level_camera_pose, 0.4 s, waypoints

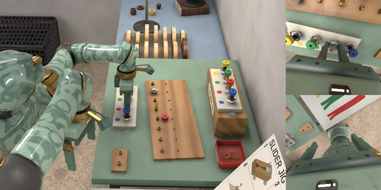R -157 783 780, 0 100 0, -32 0 -95, 110. L -51 961 1211, 0 100 1, -2 1 -100, 30. Base. Camera 1014, 0 61 79, 100 -1 0
R461696445500600500468500405110 L487740553500600501498501400030 B500500500

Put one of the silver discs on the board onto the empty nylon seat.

L487743553500600501498501400014
